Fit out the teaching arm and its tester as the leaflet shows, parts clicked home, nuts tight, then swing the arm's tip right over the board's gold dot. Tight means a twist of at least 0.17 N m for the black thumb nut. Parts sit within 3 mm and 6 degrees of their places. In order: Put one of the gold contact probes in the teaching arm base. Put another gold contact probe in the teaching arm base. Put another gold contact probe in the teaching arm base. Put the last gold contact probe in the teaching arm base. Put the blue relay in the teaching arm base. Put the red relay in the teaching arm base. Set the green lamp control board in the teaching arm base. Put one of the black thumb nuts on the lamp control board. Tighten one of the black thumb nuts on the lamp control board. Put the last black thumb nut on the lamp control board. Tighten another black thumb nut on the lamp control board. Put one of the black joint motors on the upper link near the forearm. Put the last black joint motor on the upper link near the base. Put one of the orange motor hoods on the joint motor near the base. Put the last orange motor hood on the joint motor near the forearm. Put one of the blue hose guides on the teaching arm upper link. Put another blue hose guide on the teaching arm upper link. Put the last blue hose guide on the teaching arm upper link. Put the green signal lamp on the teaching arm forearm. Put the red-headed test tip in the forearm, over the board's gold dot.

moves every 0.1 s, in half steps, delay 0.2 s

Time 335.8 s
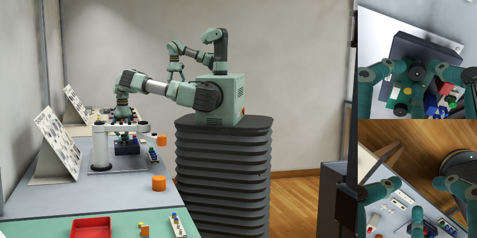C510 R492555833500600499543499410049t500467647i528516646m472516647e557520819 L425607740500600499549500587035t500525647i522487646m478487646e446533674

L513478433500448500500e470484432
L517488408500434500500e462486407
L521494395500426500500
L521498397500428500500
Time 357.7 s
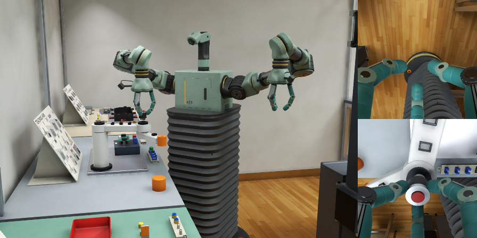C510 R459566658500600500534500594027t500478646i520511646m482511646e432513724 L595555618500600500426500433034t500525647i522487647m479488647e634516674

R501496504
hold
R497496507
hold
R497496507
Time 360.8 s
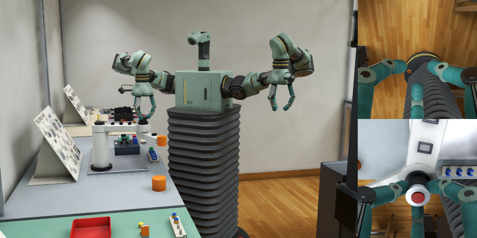C510 R459570659500600500534500594027t500479646i520512645m482511646e430516724 L596555618500600500426500433034t500525647i522487647m479488647e634516674

hold
Rt500509496i488493495m512493494
R499496504t500501500i499500500m501500500
Rt500499500i501501500m499501500
Rt500498500i502501500m498501500
R499498504t500497499i503501499m498501499
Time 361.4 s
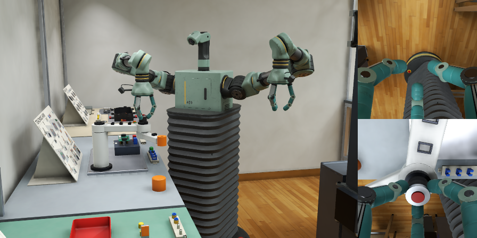C510 R459570659500600500534500594030t500477646i521512646m481512647e430515724 L596555618500600500426500433034t500525647i522487647m479488647e634516674

Rt500495500i504502500m495503500
Rt500495500m495503500
Ri502501501
Rm498501500
hold
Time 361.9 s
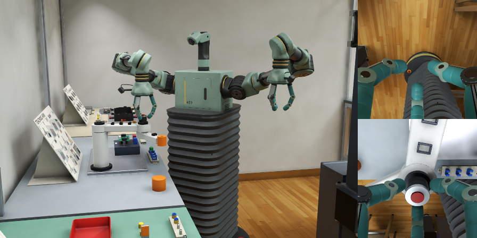C510 R459570659500600500534500594040t500472646i525514646m476514646e430515724 L596555618500600500426500433034t500525647i522487647m479488647e634516674

hold
Ri501500500
R499494504
R499488504
R499476504
R501464504
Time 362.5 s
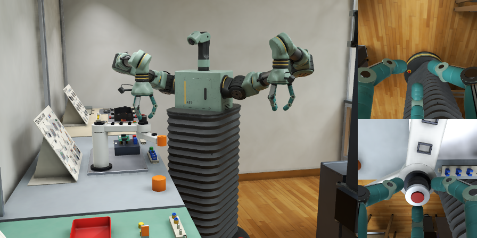C510 R459570659500600500534500594043t500471646i526515646m474515647e430515724 L596555618500600500426500433034t500525647i522487647m479488647e634516674

R492456512500502500500t500496500i502502500m497501500
R478456526500506500500
R452460551500516500500m498501500
R424470580500526500500
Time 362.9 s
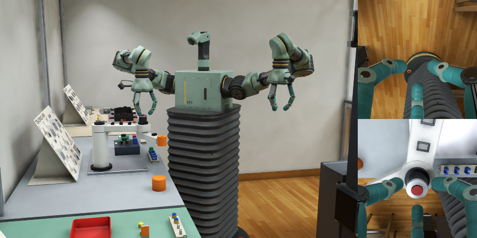C510 R459565659500600500534500594047t500469646i527516646m473516647e431513724 L596555618500600500426500433034t500525647i522487647m479488647e634516674

R400478604500534500500
R386488619500540500500
R381494624500542500500
R379498626502542500500
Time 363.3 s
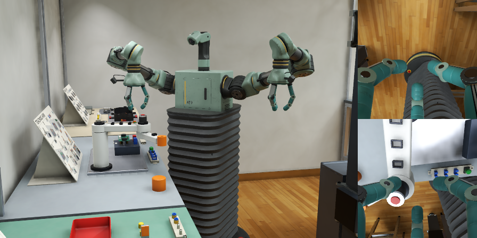C510 R447560671500600500547500588050t500467646i528517647m472516647e422509734 L596555618500600500426500433034t500525647i522487647m479488647e634516674

R379502626502542500500
R380504628502542500500
R381506626500542500500
R387506621500540500500
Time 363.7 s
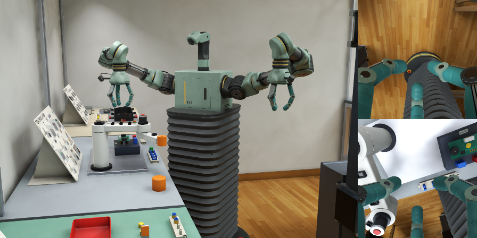C510 R428560690500600500566500575050t500467646i528517647m472516647e408510754 L596555618500600500426500433034t500525647i522487647m479488647e634516674

R402506604500534500500
R426506579502526500500
R452504553502518500500
R474502529
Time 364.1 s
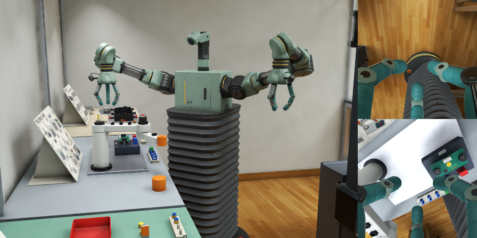C510 R411561708500600499580500560050t500467646i528517647m472516647e399514775 L595554618500600500426500433034t500525647i522487647m479488647e634516674

hold
hold
hold
hold
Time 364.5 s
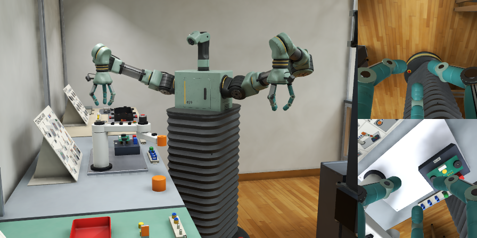C510 R406562713500600500583500555050t500467646i528517647m472516647e397516782 L595555618500600500426500433034t500525647i522487647m479488647e634516674

B502501505
B509506520
B517512538
B522516551
R508498488 B523516553
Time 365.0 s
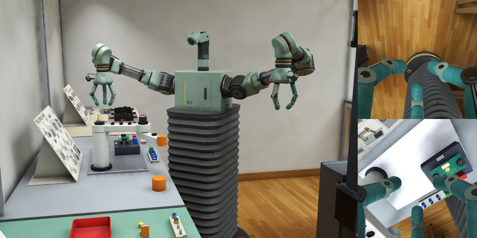C510 R408562707500600499581500558050t500467646i528517647m472516647e397516777 L601553619500600500429500430034t500525647i522487647m479488647e636516674

B520514545
B513508527
hold
hold
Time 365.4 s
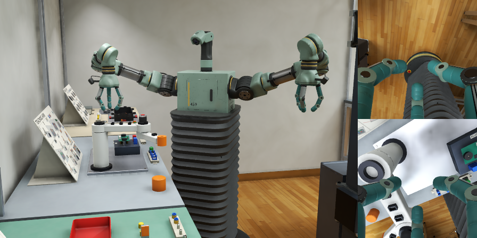C510 R421563676500600501572499569050t500467646i528517647m472516647e400515746 L624556616499600501439500421034t500525647i522487647m479488647e651516679

hold
hold
hold
hold
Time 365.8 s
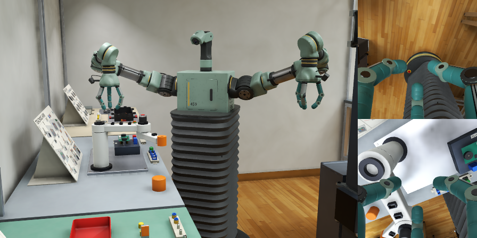C510 R420562679500600500572500569050t500467646i528517647m472516647e400516744 L624553619500600500439500420034t500525647i522487647m479488647e653516680

hold
hold
hold
hold
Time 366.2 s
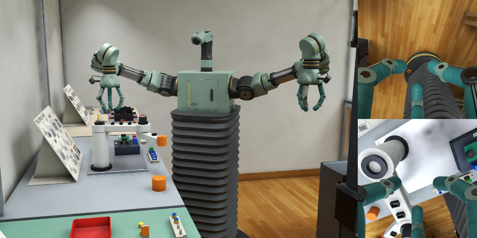C510 R421562676500600501572500569050t500467646i528517647m472516647e400515743 L624555617500600501440500420034t500525647i522487647m479488647e652516679

hold
hold
hold
R501492516500502500500
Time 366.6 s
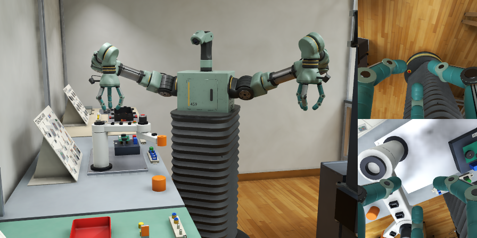C510 R421562677500600500572500569050t500467646i528517647m472516647e400515743 L624554618500600500440500420034t500525647i522487647m479488647e652516679

R498488535500504500500
R481500568500512500500
R460518598500522500500
R431540621500530500500
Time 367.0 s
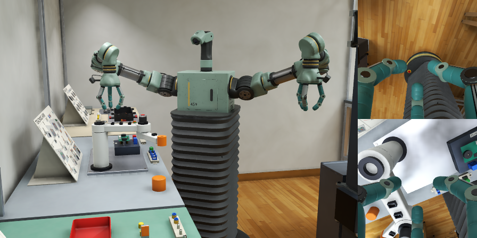C510 R421561679500600500573500568050t500467646i528517647m472516647e400515744 L624555618500600500440500420034t500525647i522487647m479488647e652516679

R413556630500536500500
R396568627500538500500
R387574623500540500500
R380576616500540500500
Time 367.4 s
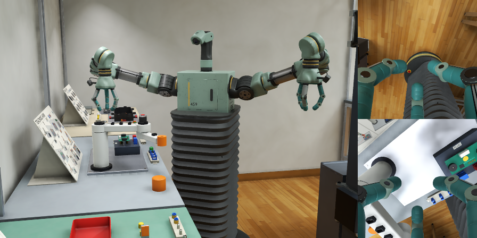C510 R411567697500600500583500556050t500467646i528517647m472516647e394522761 L624555618500600500440500420034t500525647i522487647m479488647e652516679

R377576612500540500500
R374578607502540500500
R369578601502540502500
R366580596502540502500
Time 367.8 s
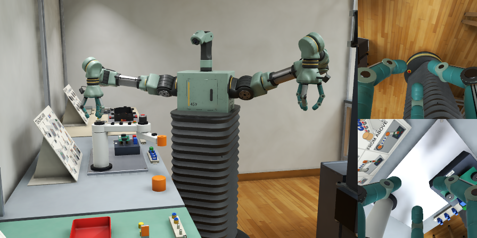C510 R392580715501600499593500537050t500467646i528517647m472516647e392537781 L624554618500600500440500420034t500525647i522487647m479488647e652516679

R361578591500540502500
R358578585500540502500
R355578579500540502500
R352578572500540502500
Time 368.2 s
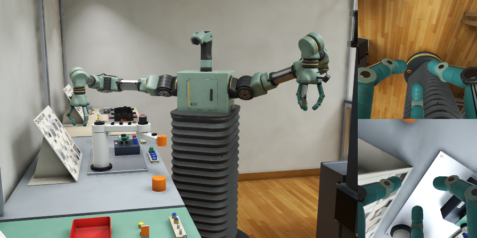C510 R371592729501600500599499516050t500467646i528517647m472516647e394547793 L624554618500600500440500420034t500525647i522487647m479488647e652516679

R351578564500538502500
R356572547501536504500
R365566531501532504500
R389554513499524504500
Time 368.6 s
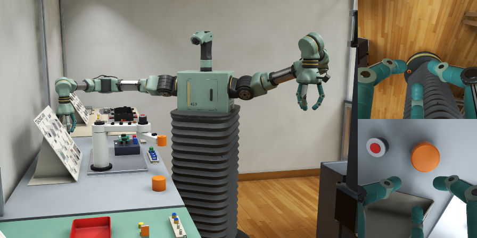C510 R348605741502600500600498495050t500467646i528517647m472516647e394549794 L624554618500600500440500420034t500525647i522487647m479488647e652516679

R416542498499516504500
R447528489
R474514488499504504500
hold
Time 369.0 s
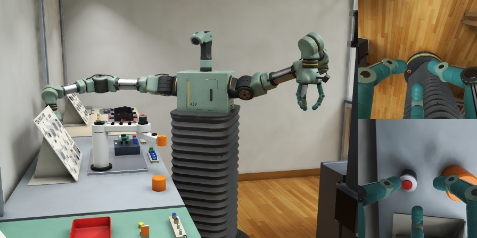C510 R331615743502600500598498482050t500467646i528517647m472516647e391545779 L624554618500600500440500420034t500525647i522487647m479488647e652516679

hold
hold
R502496500
Ri500499500m501500500
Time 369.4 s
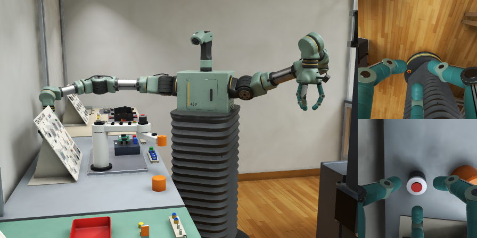C510 R328616742500600500598500480050t500467646i528517647m472516647e391546773 L624554618500600500440500420034t500525647i522487647m479488647e652516679

R502504500t500501500i497498499m503498499
R502518498t500508498i489494496m511494496
R502530498500502500500t500502500i497498499m503498499
R502538498t500509498i490494497m511494497
R502532498t500497501i503502502m496502502
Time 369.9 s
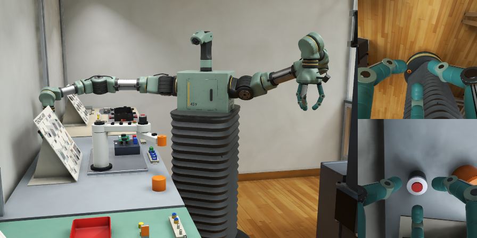C510 R328617742500600500598500481043t500469646i525514645m475514645e391546773 L624554618500600500440500420034t500525647i522487647m479488647e652516679

R502520500t500498501i505503502m495503502
Ri507504503m493504503
Ri502501501m498501501
Rt500504500i497498500m504498500
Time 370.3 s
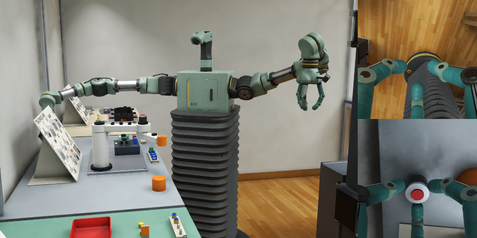C510 R328622741500600500598500480039t500471646i523513646m477513646e391548771 L624554618500600500440500420034t500525647i522487647m479488647e652516679

Ri496497500
Rt500504500i496498500m504497500
Rt500504500i496498500m504498500
Rt500504500i496498500m504498500
